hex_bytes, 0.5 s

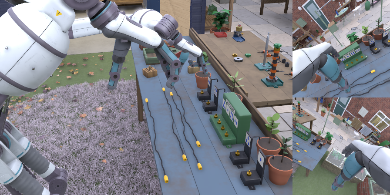R -22 327 683, 0 100 0, 99 0 11, 119, tips 21 -14 152, 29 130 154, 6 122 154. L 189 625 1371, 0 100 0, -99 0 -11, 85, tips 22 14 152, 21 -128 153, 8 -55 93. Base. Camera 954, -2 48 88, 100 4 0

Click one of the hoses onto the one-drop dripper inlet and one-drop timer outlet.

80080080080080080046F8008008007C87FF7F282259A5428008008008008008004A1800800800800800800800800800800800800
